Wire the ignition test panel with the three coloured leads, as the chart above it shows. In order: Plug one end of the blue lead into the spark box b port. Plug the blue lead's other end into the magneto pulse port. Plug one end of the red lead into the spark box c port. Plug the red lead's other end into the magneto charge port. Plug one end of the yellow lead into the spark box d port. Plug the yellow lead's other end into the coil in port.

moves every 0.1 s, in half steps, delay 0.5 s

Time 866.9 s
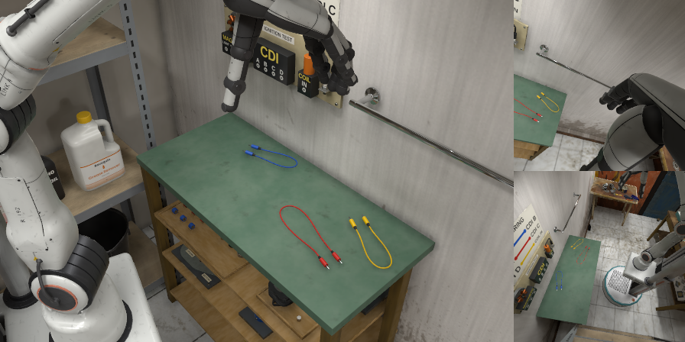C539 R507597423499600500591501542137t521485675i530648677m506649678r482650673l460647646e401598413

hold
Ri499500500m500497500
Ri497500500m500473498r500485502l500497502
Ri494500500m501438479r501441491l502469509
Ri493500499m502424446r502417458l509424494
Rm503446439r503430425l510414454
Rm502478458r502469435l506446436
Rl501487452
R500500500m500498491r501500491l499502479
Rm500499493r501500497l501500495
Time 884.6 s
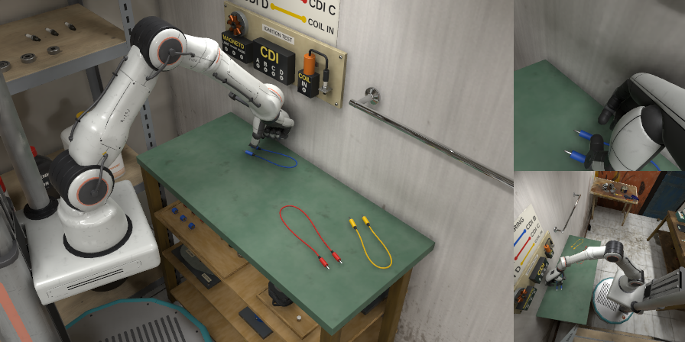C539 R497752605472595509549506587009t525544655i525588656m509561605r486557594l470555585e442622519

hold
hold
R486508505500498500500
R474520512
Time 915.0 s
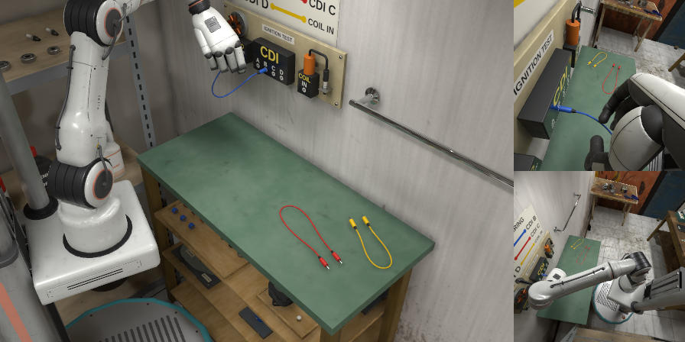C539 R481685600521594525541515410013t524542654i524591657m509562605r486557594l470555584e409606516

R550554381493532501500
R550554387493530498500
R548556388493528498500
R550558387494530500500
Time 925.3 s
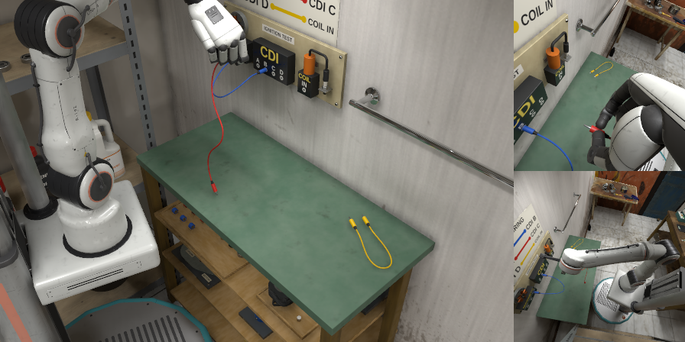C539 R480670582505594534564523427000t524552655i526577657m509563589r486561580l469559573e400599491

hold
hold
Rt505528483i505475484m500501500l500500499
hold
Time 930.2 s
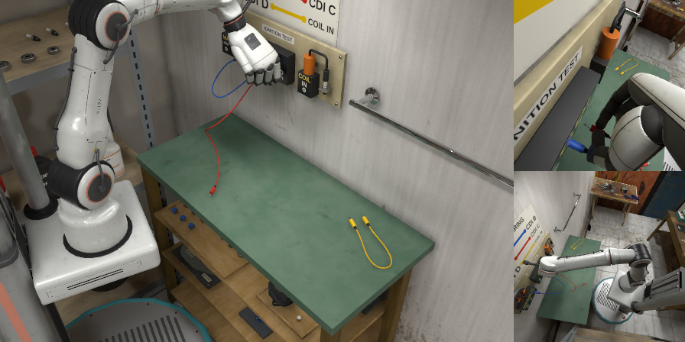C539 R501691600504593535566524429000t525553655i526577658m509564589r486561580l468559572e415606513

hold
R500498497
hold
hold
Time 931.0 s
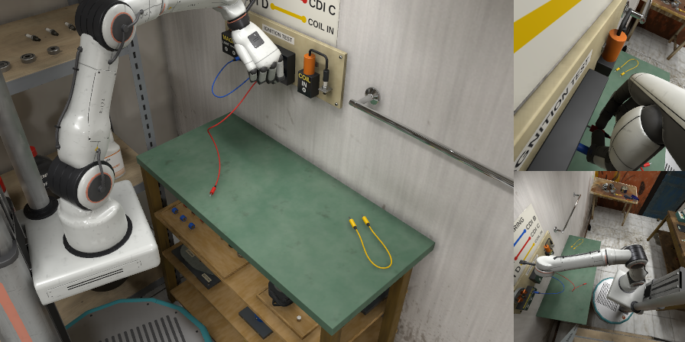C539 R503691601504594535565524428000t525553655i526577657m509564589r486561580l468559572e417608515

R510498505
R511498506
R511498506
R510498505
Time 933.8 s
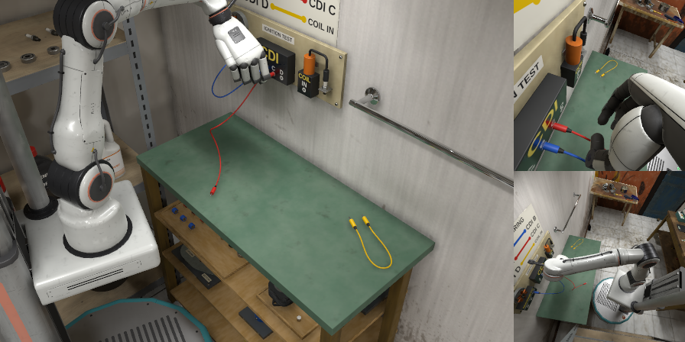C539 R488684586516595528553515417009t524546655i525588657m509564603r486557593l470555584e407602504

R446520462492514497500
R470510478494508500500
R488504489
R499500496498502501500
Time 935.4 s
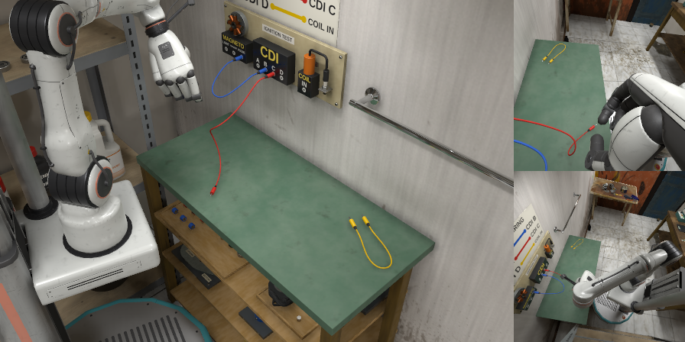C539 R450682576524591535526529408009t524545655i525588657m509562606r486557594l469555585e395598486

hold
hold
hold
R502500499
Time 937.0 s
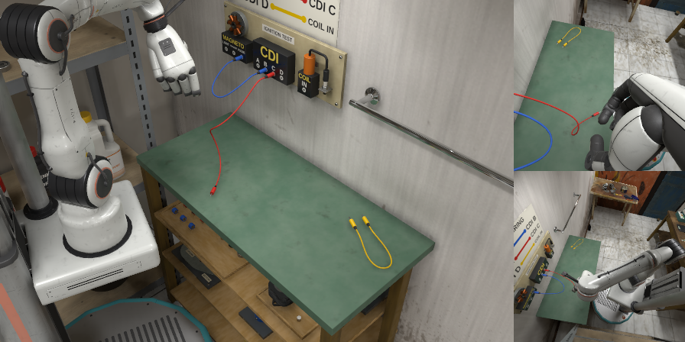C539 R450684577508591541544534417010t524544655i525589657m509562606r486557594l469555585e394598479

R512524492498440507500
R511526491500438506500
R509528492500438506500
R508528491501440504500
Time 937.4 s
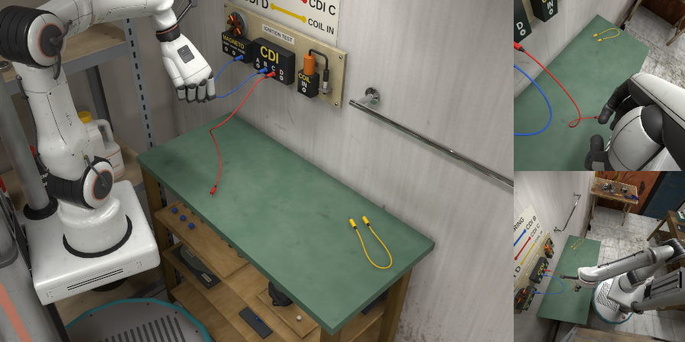C539 R451689576482592535573536442010t524544655i525589657m509562606r486557594l469555585e392598477

R506528489504438505500
R506528489504438505500
R505528490505440503500
R503528492505442503500
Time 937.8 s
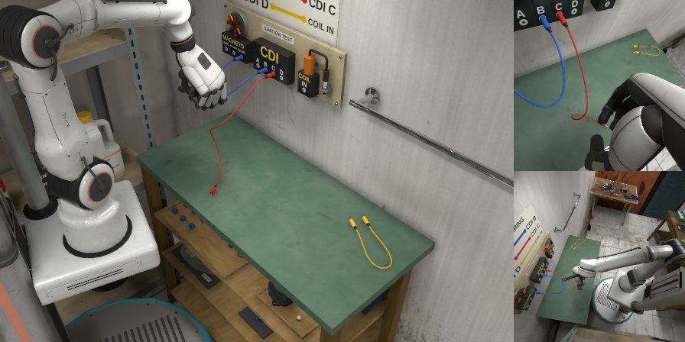C539 R453695574462590520589541481011t524544655i525589657m509562606r486557594l469555585e392598478

R502530490505442503500
R502530490507442502500
R502530490508442501500
R502530490508444501500
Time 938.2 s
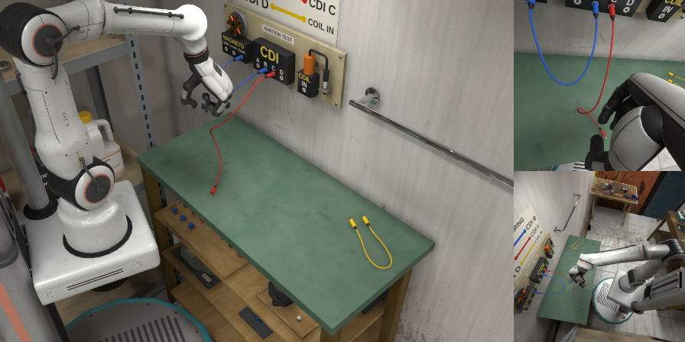C539 R454702571453588501586545523011t524544655i525589657m509562606r486557594l469555585e394598482

R502530490508442503500
R504530489508442503500
R504534489510442502500
R502536487513442502500
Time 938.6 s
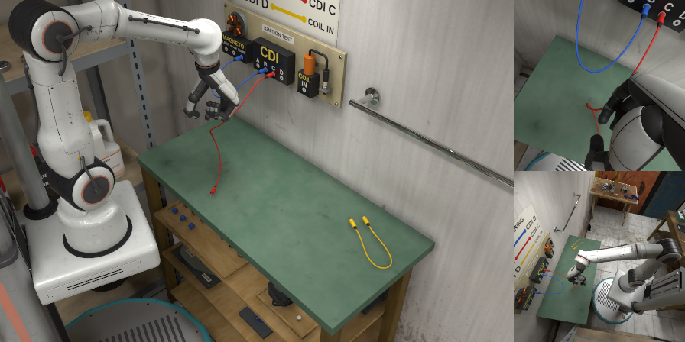C539 R454708569455588484566545559011t524544655i525589657m509562606r486557594l469555585e399598486

R504536489514440504500
R505538488512438505500
R508540488512438505500
R511542488514440507500
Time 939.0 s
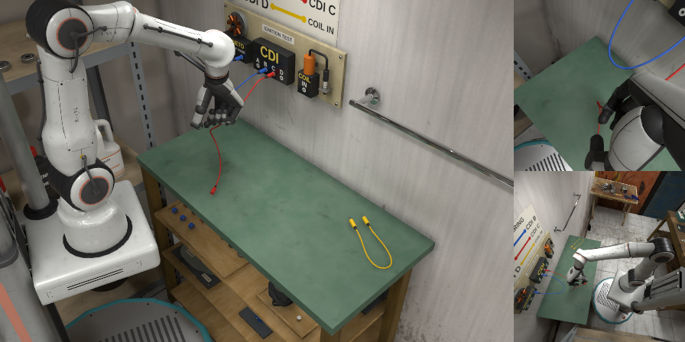C539 R455715566463588470534542584011t524544655i525589657m509562606r486557594l469555585e405599492

R514546488515440508500
R518550487516442510500
R524552487518442511500
R528556486518440514500
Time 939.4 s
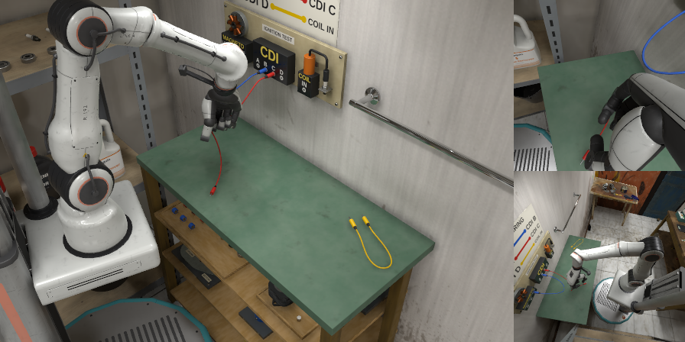C539 R457724564476590464491534593011t524544655i525589657m509562606r486557594l469555585e414602499

R529556485516444515500
R527554485516450518500
R519544486512460516500
R507536486506474510500
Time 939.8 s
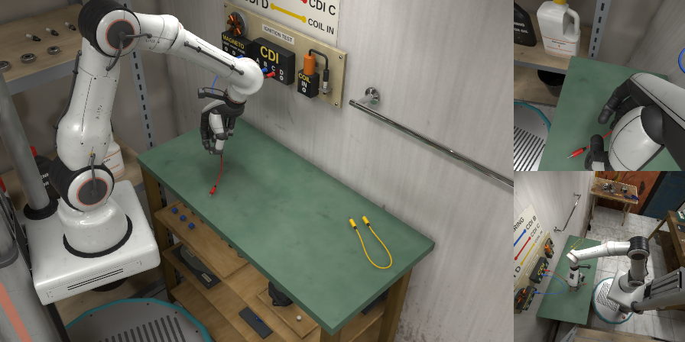C539 R461734562486593467448522583011t524544655i525589657m509562606r486557594l469555585e428609507

R494530487504486505500
R492516491
R496504495
hold
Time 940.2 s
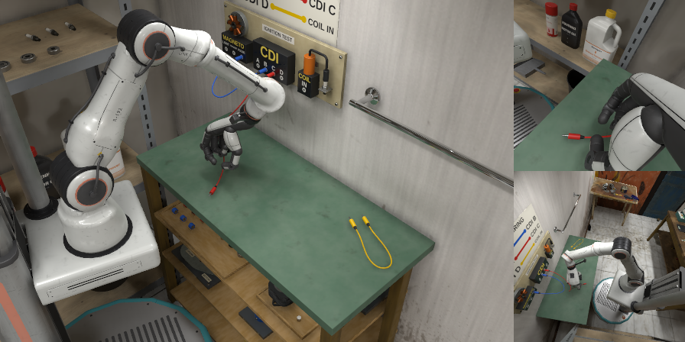C539 R467746559486595474418504557011t524544655i525589657m509562606r486557594l469555585e442620515

hold
hold
hold
R499498498
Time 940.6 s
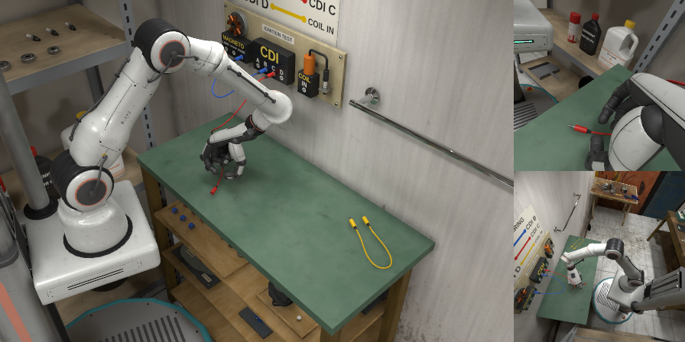C539 R466751557485596475413499549011t524544655i525589657m509562606r486557594l469555585e444622517

hold
hold
R485508489498504501500
R473518478497508503500
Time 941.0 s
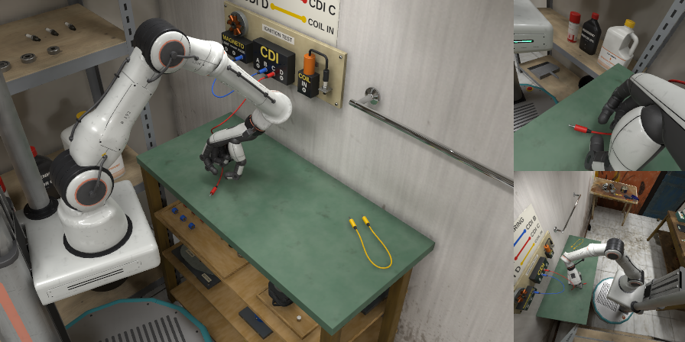C539 R466751557485596475413500549011t524544655i525589657m509562606r486557594l469555585e444622517

R470522475497508503500
R477522480498508501500
R487524488
R496524495
R499520498500500500500
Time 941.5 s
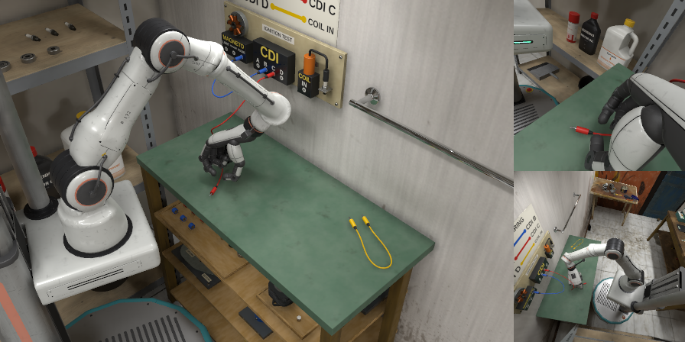C539 R463753555483595474414499552011t524544655i525589657m509562606r486557594l469555585e444622516

R499514498
R499506498
hold
hold
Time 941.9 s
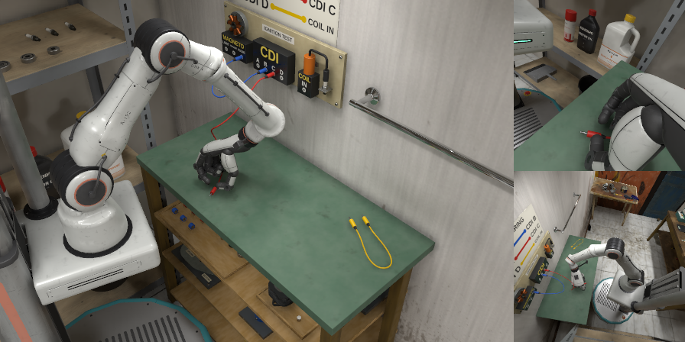C539 R460759553482595473416499555011t524544655i525589657m509562606r486557594l469555585e445623517

Rt500503500i500497500
Rt500506500i500495500
Ri500495500
Ri501495500
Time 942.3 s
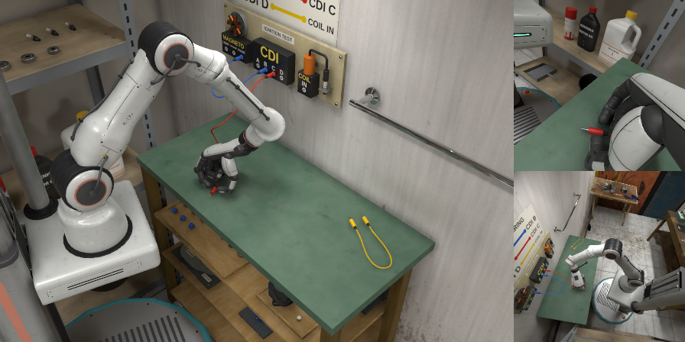C539 R460761553482595473416499555011t524544655i525589657m509562606r486557594l469555585e446624517

Rt500502500i501495500
Rt500502500i501495500
Rt500503500i500495500
Rt500504500i500495500
Rt500504500i500495500
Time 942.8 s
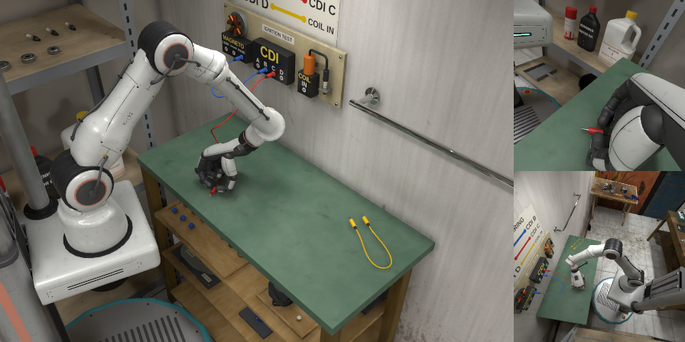C539 R460761553482595473416499555002t524550655i525584657m509562606r486557594l469555585e446624517

Rt500501498i500498498m499500499l501500499
R500502497t501503497i501496496m500500496r500501497l501501497
Rt501504497i501495496m500499495r500500496l501501496
Rt501506498m500500495r500500496l501501496
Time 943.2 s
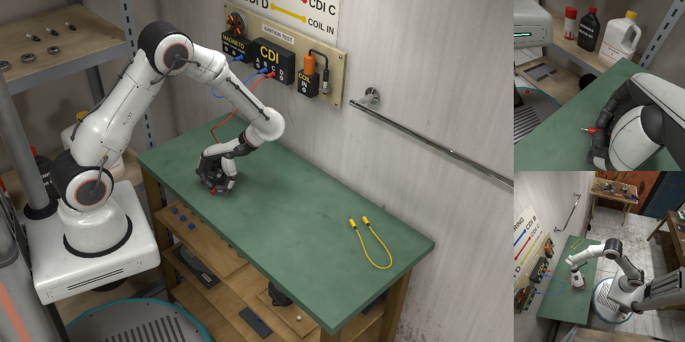C539 R460761553482595473416499555000t524552655i526579658m509562606r486557594l469555585e446624517

Ri501495498m500500495r500500496l501501496
Rm500500495r500500496
R499500498m500500496r500501496l500500497
Rm500500496r499501496l500500497
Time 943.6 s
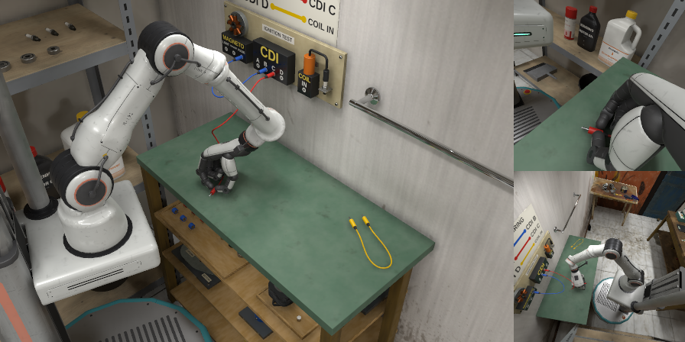C539 R460761553482595473416499555000t524551655i526578656m509562602r486557591l470556582e446624517

Rm500500496r499501496l500501497
R499500498m500500496r499501496l500501497
hold
R499502498m500501497r500502497l500501498
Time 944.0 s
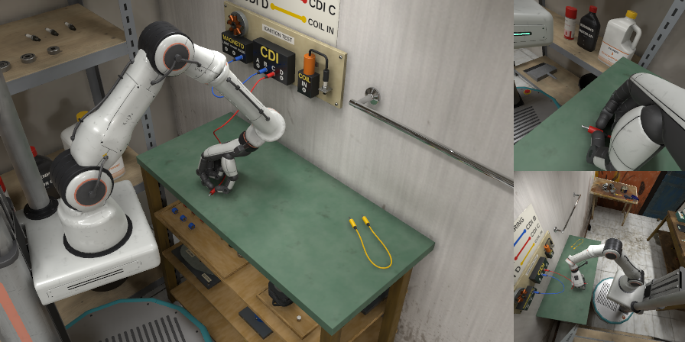C539 R460761553482595473416499555000t525552655i526578657m509562596r486557586l470557578e446624517

hold
Rm500502498r500502498
hold
hold
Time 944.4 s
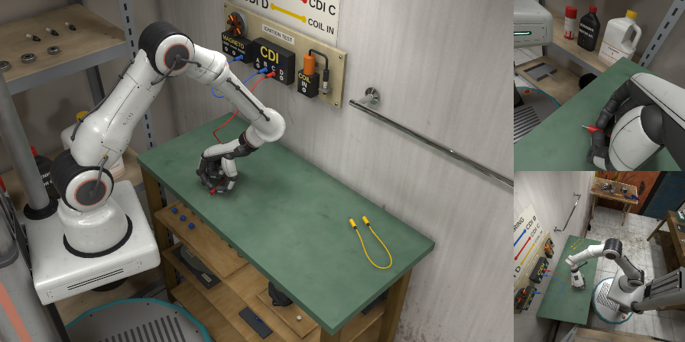C539 R460762553482595473416499555000t525552655i526578657m509562591r486558582l469558574e447625517

hold
R499480498t501511495i502489494m500499503r500500502l501499501
R499462498499502498500t502519490i504481489m500499504l501499502
R499456498496510498500t503526485i505475483m500500502l501500501
R500460500492522499500m500501499r499501499l500501499
R502454506486536496500t504528484i506474483
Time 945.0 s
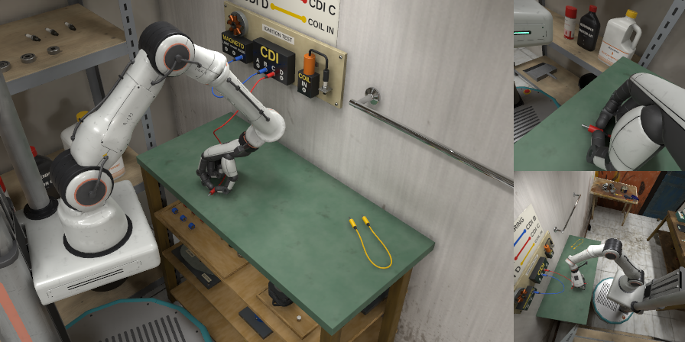C539 R460762553482595473416499555000t525552655i526578657m509564589r486560579l469559573e447625518

R504448510482548495500t503528484m500500498
R505442512479554492500i505474482m500500499r500501499
R506442513479556492500
R505440517481558493500
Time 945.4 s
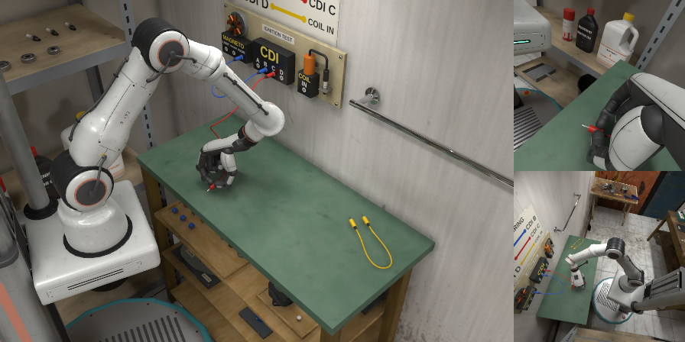C539 R460755553481594472419501559000t525552655i526578657m509563591r486560581l469559574e443620514

R506438519481560493500
R507436520481560493500
R507436520482558492500
R507438520483560493500
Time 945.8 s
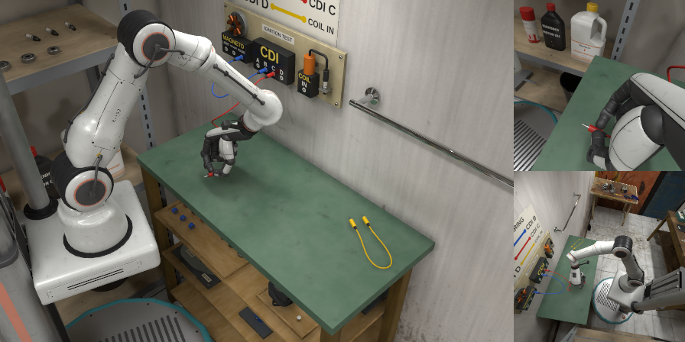C539 R461743555475591467446515583000t525553656i526577657m509564589r486561580l469559573e434612508

R506440522485560492500
R504442520485556492500
R503442521486556493500
R504444523489556494500
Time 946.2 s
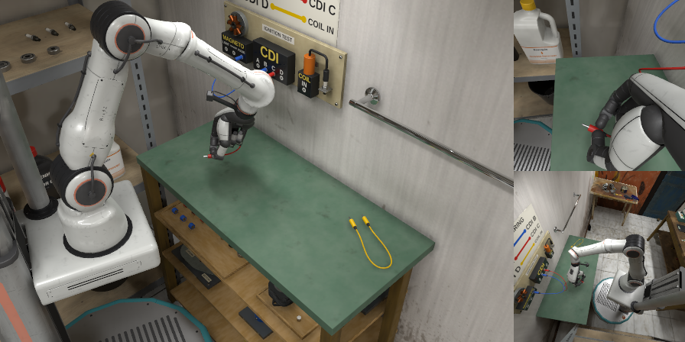C539 R462730560464587467488531594000t525553656i527578657m509564589r486561580l469559573e423605501

R504446523491556492500
R504448523491554492500
R503450524492552494500
R502452527493552492500
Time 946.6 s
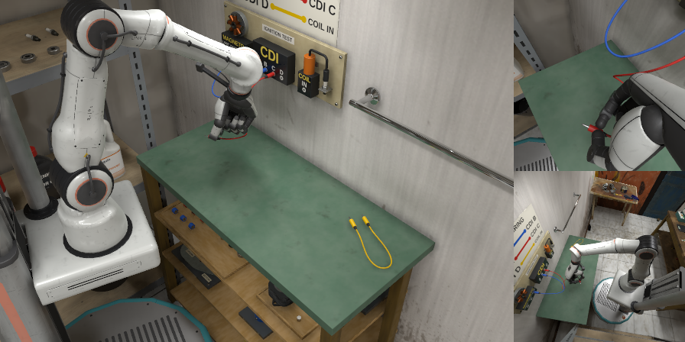C539 R464718565456586474531541586000t525553656i527578657m509564589r486561580l469559573e412601495

R500454527493552492500
R499456530493552492500
R498458531495552491500
R496460535498552491500
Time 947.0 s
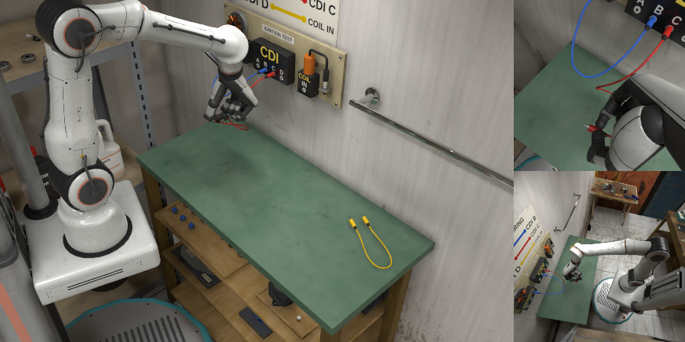C539 R465705572452587489568544559000t525553656i527578657m509564589r486561580l469559573e404599490

R496464538498552491500
R496466544498554491500
R493472549499556490500
R492478558501560489500
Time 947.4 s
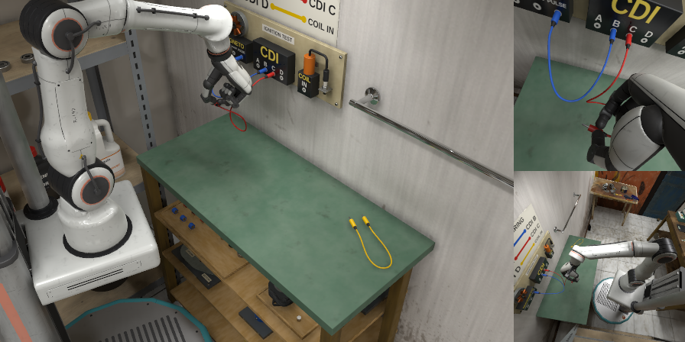C539 R465697579456590502586542530000t525553655i527578657m509564589r486561580l469559573e400598488

R493482562499560487500
R490486565501560486500
R489490566504558486500
R489494560505552488500
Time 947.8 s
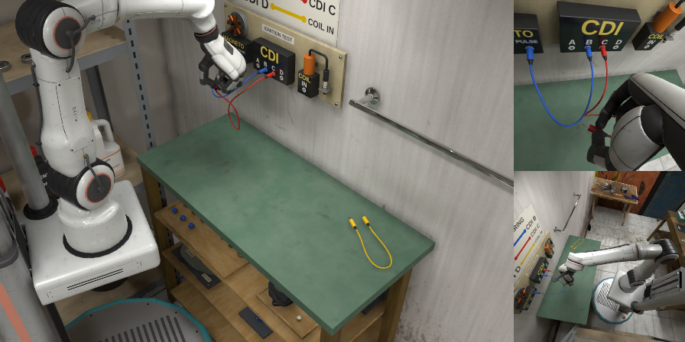C539 R465689589466593517593535493000t525553655i527578657m509564589r486561580l469559573e400599490

R492498555505548488500
R495498539505536490500
R495500528503526495500
R496500511503514497500
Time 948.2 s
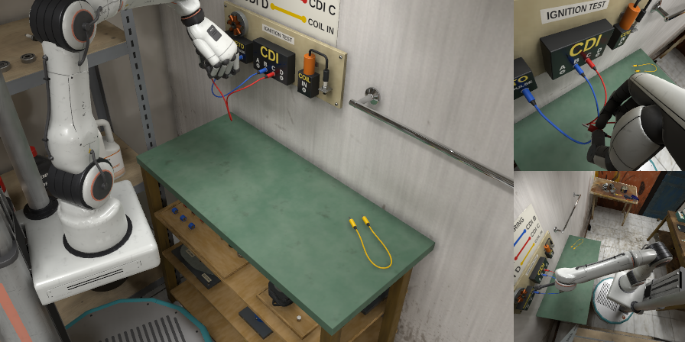C539 R464685605491595530582524448000t525553655i527578657m509564589r486561580l469559573e403601503

hold
R500498497
hold
hold
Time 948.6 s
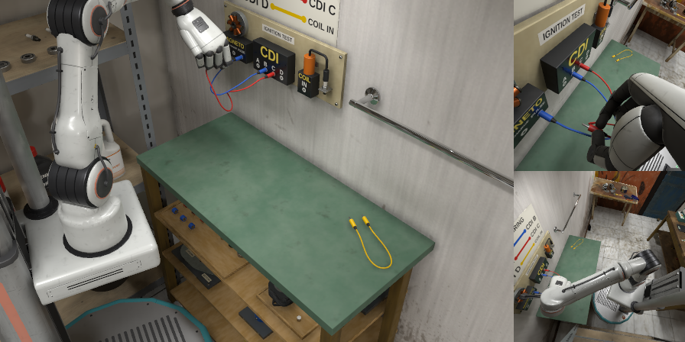C539 R464685614506594533567520428000t525553655i527578657m509564589r486561580l469559573e404606516

hold
hold
R498506515493498495500
R495514534486498491500
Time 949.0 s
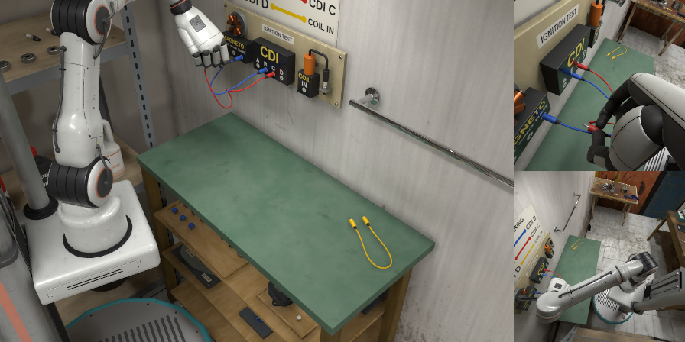C539 R464685615509594533564520426000t525553655i527578657m509564589r486561580l469559573e404606517

R494522551480498486500
R496522556477496483500
R501520552478496484500
R508514546481496485500
R516508536
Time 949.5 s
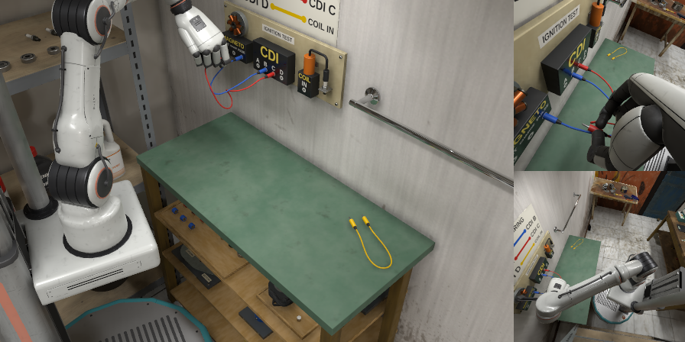C539 R464686618510595530565517426000t525553655i527578657m509564589r486561580l469559573e405609522

R518504527497498497500
R513500512
hold
R500496497502500499500
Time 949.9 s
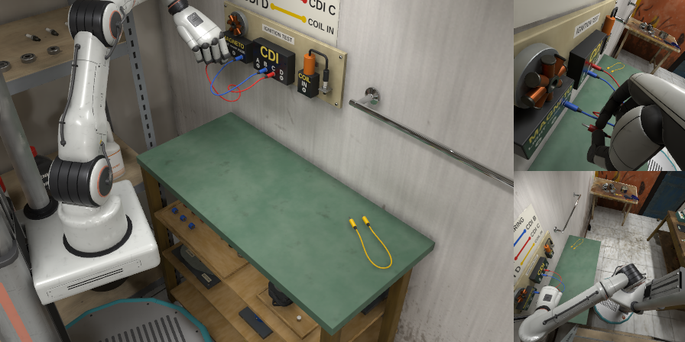C539 R464690628520597515568497426000t525553655i527578657m509564589r486561580l469559573e405621540

hold
hold
hold
R503498503502502499500
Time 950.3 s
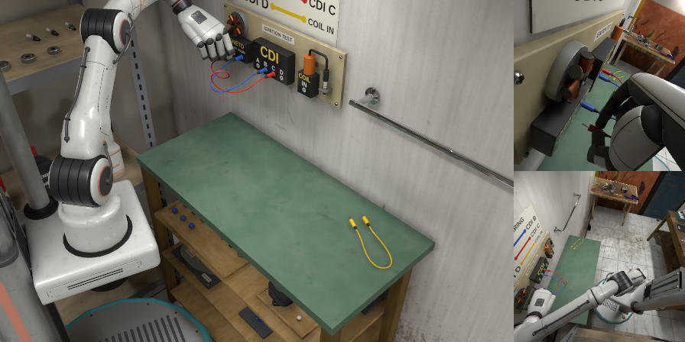C539 R467691633522597512568493427000t525553655i527578657m509564589r486561580l469559573e407626545

R508498506t504526485i505474481
R509498508502502499500
R508498506
R507498505
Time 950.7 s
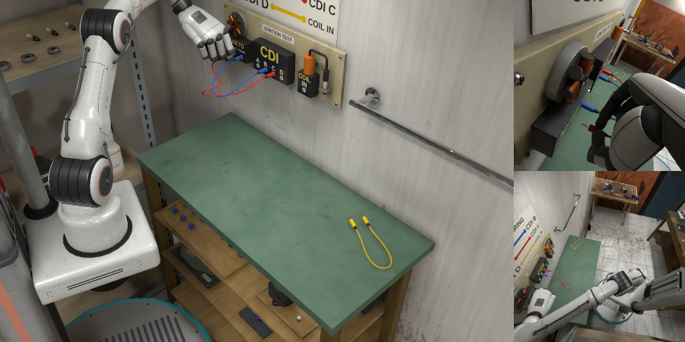C539 R468691633523597512568493427000t525553655i527578657m509564589r486561580l469559573e407625545

R505498503
R505498503
R505498503
hold
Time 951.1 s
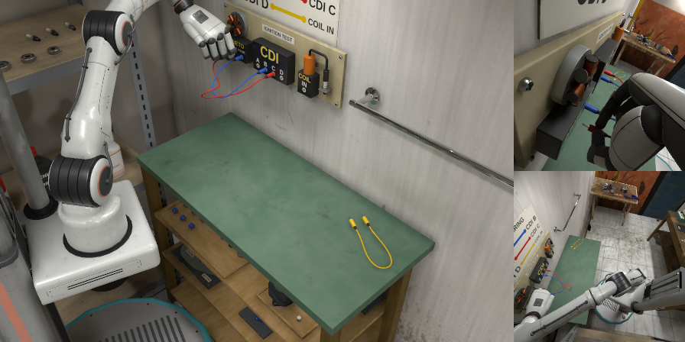C539 R469691635524596512567493426000t525553656i527577657m509564589r486561580l469559573e407628547

hold
hold
R503500500
R505500503
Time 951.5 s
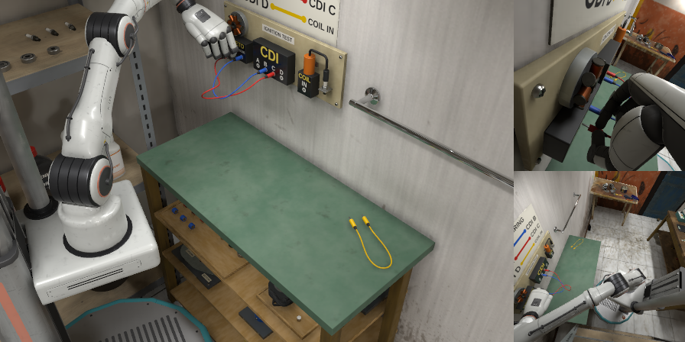C539 R471691636524596512567493426000t525553656i527577657m509564589r486561580l469559573e408630548

R508500503
R510500505
R510500505
R511500506
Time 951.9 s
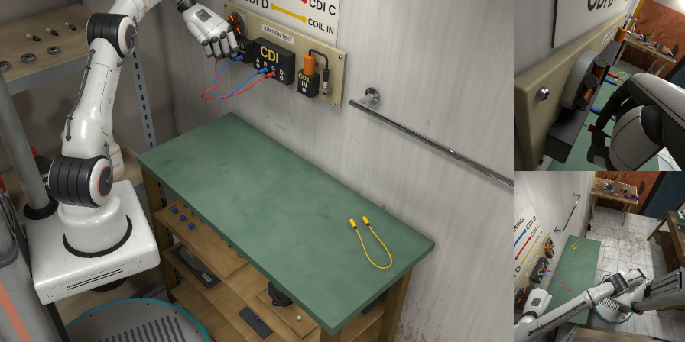C539 R471691637524596513567493426000t525553656i527578657m509564589r486561580l469559573e408630548

R512500508
R514500507
R510502505
hold
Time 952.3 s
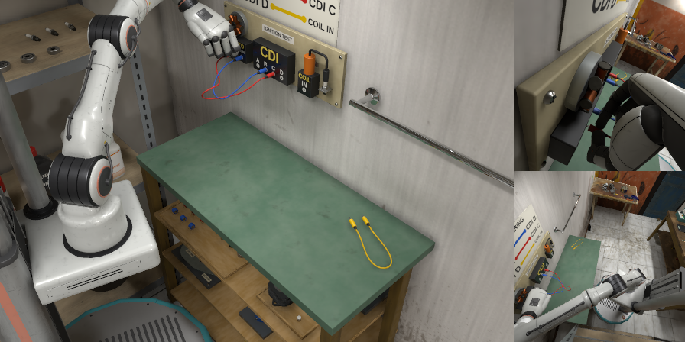C539 R472691638524596512567493426000t525553656i527578657m509564589r486561580l469559573e409632550

hold
R503500500t503514493i503485491
R500498497500500500500t500499500i500499500
Ri499501500
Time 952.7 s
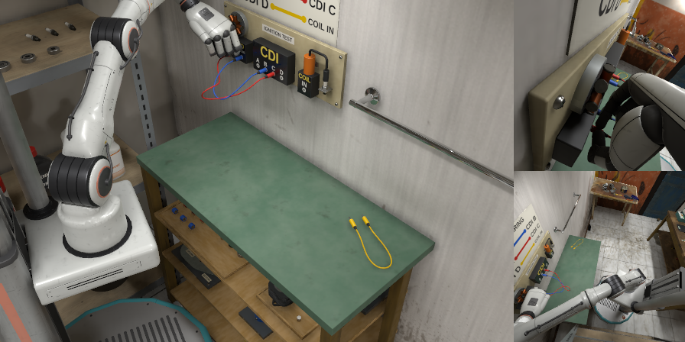C539 R473691639524596512567493426000t524553655i526578657m509564589r486561580l469559573e410634551

Rt499498500i497502500
Rt500498500i499503500
Rt500497500i499503500
Rt501494499i499508499m500499506r500497504l501498503
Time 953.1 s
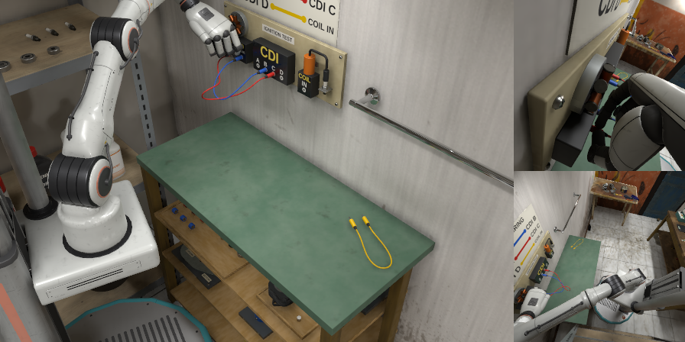C539 R473691639524596512567493426000t525553656i529578658m509564589r486561580l469559573e409633551

Rt501497499i499509499m500498510r500498504l500498504
Ri498508499m500498511r500497509l501497508
R496492493i499503500m499500508
R485474483m499500506r500500505l501500504
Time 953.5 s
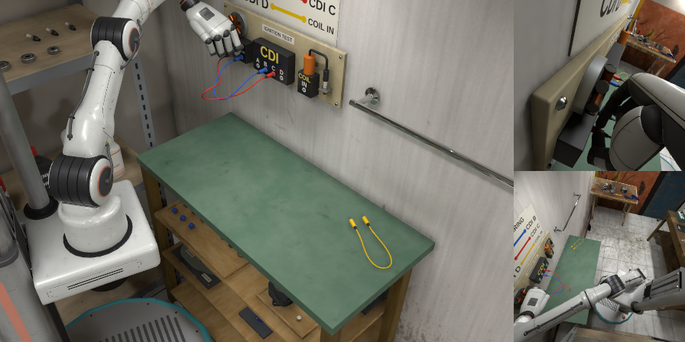C539 R473691639524596512567493426000t524550655i526580657m509564589r486561580l469559573e409633551

R479458473501496504500i500498500r500500503l501500502
R486456459502488509500i501497500r500500503l501500503
R498462443501482513500t500497500i500499500r500500503
R512470426502480517500i500501500m500501501r500499502
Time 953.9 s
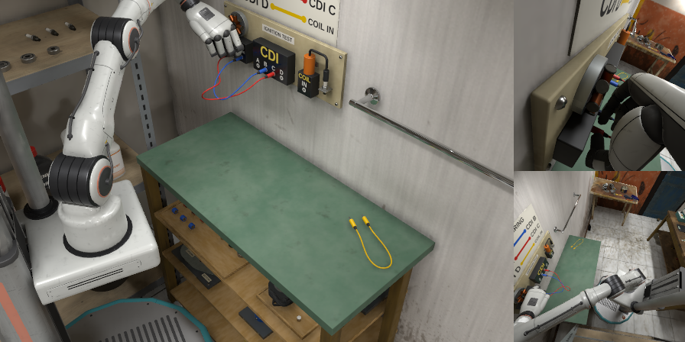C539 R473691639524596512567493426007t525547654i525589656m509561601r486558588l469556580e409633550

R526478411503478519500l500500501
R541490398503476519500r500499501
R551502389503476519500
R562512382502474517500
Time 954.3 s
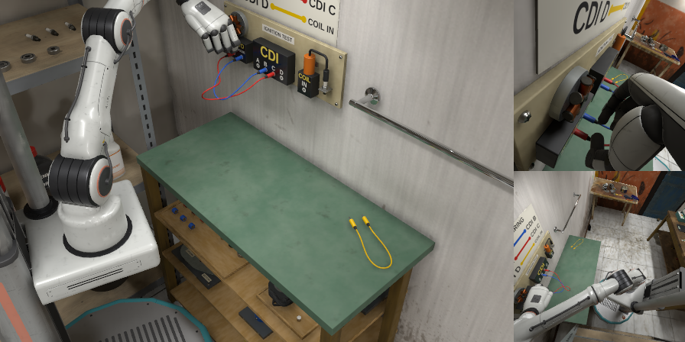C539 R470683631518597515573497431007t525547654i525588657m509561604r486558592l470556584e408621539

R569520378503474516500
R575528379505476514500
R577534385505476512500
R578538389505478509500
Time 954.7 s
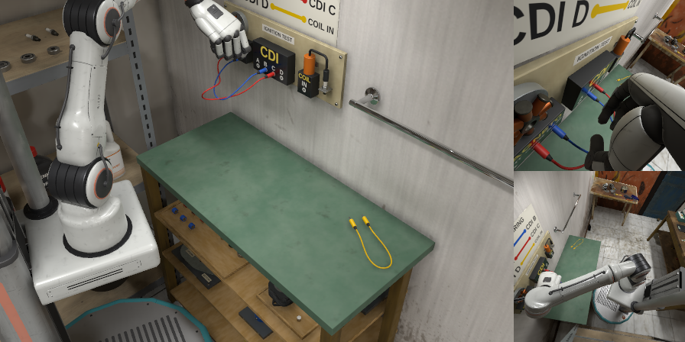C539 R478681611501598519583510445011t524544654i525590657m509562605r486557594l470556585e408606516

R578540392505478506500
R578542392504478505500
R579546390504478502500
R579548393504480499500
